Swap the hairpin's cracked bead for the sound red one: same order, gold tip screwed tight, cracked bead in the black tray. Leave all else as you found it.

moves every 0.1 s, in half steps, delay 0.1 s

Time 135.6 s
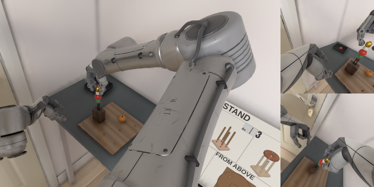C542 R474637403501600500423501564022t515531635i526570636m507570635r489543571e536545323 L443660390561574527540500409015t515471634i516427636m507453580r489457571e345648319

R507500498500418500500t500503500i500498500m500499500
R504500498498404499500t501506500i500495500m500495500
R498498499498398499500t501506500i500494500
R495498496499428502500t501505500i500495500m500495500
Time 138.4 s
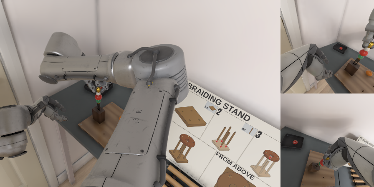C542 R473637403499600500591501542005t517541634i525557634m508568636r489547560e515564334 L443660391561574527541500409015t515471634i516427636m507453580r489457571e345647319

R503498492498504499500t498505499i500502501m499489496
Rt498508498i499500500m499488495
R502500494t499509497r500500499
R502500494500504500500t498507498m499493497
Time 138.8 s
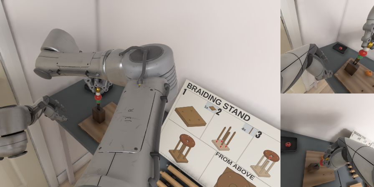C542 R474637403500600500595500532007t517540634i525560635m507565636r489546562e512565334 L443660390561574527540500409015t515471634i516427636m507453580r489457571e345648319

R502500494500528500500t498505498i501500500m500494497
R502498494499548502500t498504498r500500501
R501500496499538502500t498505498i500501500m500493497
Rt498507498i499500500m499491496
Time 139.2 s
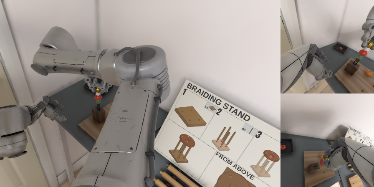C542 R474637403500600500599500514007t517539634i526560635m507566635r489546561e507567335 L443660390561574527541500409015t515471634i516427636m507453580r489457571e345648319

R500498493t498511497i499499500m499489496
Rt499514496i499497499m499488495r500500499
Rt499510497i499498499m499491496
Rt500503499i500499500m500497499r499500500
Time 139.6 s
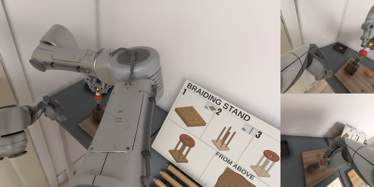C542 R474637403500600500600500507006t517540634i525560634m507565635r489546561e506567336 L443660390561574527540500409015t515471634i516427636m507453580r489457571e345648319

Rt500499500i500501500m500501500r500500501
Rt500499500i500501500
Rt500499500i500502500m500501500
Rt500499500
Rt499497500i500504500m500503499
Rt499493500i500510500m500506499r500499503
Rt499493500i500512501r500499505
Rt499495500i499510500m500502500r500498507
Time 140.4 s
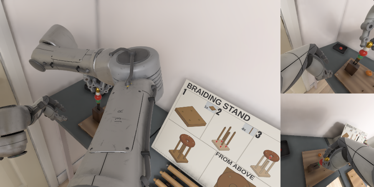C542 R474637403500600500600500507017t516535634i526566635m507571635r489546563e506567336 L443660390561574527540500409015t515471634i516427636m507453580r489457571e345648319

R501498498500500500500i500502500m500499500
Rr500499504
Rt500499500
R501486498i500499500e493486502
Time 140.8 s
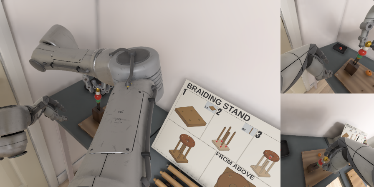C542 R474637403500600500600500507026t515530634i526573635m507572635r489544570e505567336 L443660390561574527540500409015t515471634i516427636m507453580r489457571e345648319

R502470497e496466502
R503448492e500446500 Le502502504
R505434486500498500500e508432496
R512438477500492500500e520430493
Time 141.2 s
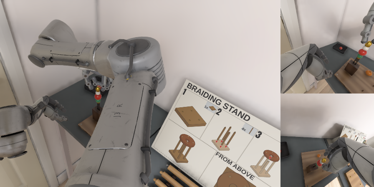C542 R474632402500600500600500507026t515530634i526572635m507572635r489544571e506560336 L443660390561574527540500409015t515471634i516427636m507453580r489457571e345648319

R518452469499486502500e537444488
R520464467499476502500
R518472469498468499500
R517474470498464499500
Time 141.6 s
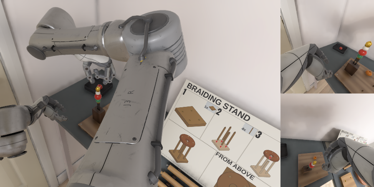C542 R477621397500600500598500518026t515530634i526572635m507572635r489544571e514547333 L443660390561574527540500409015t515471634i516427636m507453580r489457571e345648319

R516474472499466502500
R512478477499472502500
R509484482500480500500
R504492488500490500500
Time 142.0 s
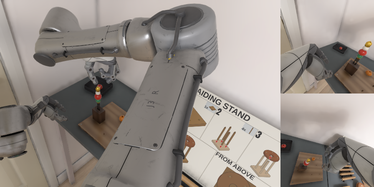C542 R480616392500600500591500541026t515530634i526572635m507572635r489544571e524542328 L443660390561574527540500409015t515471634i516427636m507453580r489457571e345648319

hold
hold
hold
hold
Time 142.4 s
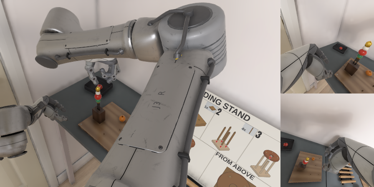C542 R480615391500600500589500545026t515530634i526572635m507572635r489544571e526541327 L443660390561574527540500409015t515471634i516427636m507453580r489457571e345648319

R502498497
hold
hold
hold
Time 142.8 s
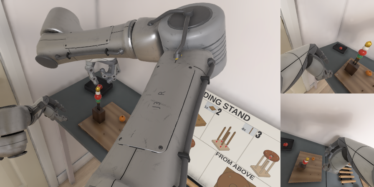C542 R480615391500600500589500545026t515530634i526572635m507572635r489544571e526541327 L443660390561574527540500409015t515471634i516427636m507453580r489457571e345648319

hold
hold
hold
hold
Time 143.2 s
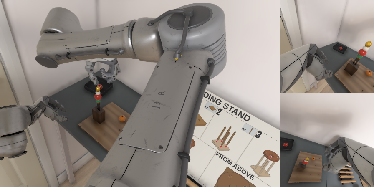C542 R480615391500600500589500545026t515530634i526572635m507572635r489544571e526541327 L443660390561574527540500409015t515471634i516427636m507453580r489457571e345648319

done
